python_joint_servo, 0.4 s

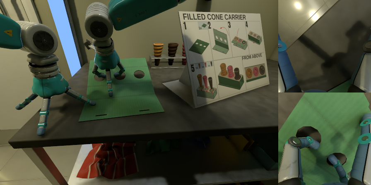R joints 83 35 -91 78 -116 67 0, 598 -172 46, 40 -16 -90, -35 -94 1, 29, tips 0 -22 112, 90 0 114, 0 20 112, -93 0 111. L joints 86 8 -96 47 -85 70 35, 538 24 -6, 5 7 -100, 93 -35 2, 126, tips 0 105 99, 104 0 100, 0 -104 100, -106 0 98. Torso joints 429. Base. Head -30 32. Camera 153 -45 244, 73 -43 -52, -51 -86 0
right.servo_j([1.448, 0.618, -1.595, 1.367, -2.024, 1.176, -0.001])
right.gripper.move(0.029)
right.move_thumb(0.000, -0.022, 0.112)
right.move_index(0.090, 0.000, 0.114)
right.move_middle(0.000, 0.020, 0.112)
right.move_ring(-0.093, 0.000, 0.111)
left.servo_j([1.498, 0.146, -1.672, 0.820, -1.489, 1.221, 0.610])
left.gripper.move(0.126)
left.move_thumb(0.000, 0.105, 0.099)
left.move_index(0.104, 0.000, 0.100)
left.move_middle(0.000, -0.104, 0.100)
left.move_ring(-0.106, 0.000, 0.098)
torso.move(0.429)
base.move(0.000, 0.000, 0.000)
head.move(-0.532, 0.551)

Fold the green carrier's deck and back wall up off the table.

right.servo_j([1.490, 0.637, -1.685, 1.623, -2.367, 1.308, 0.349])
right.gripper.move(0.014)
right.move_thumb(0.000, -0.011, 0.104)
right.move_index(0.085, 0.000, 0.117)
right.move_middle(0.000, 0.004, 0.101)
right.move_ring(-0.087, 0.000, 0.116)
left.servo_j([1.491, 0.070, -1.727, 0.737, -1.525, 1.259, 0.632])
left.move_index(0.106, 0.000, 0.099)
left.move_middle(0.000, -0.106, 0.099)
left.move_ring(-0.103, 0.000, 0.102)
base.move(0.000, 0.000, 0.001)
head.move(-0.530, 0.550)
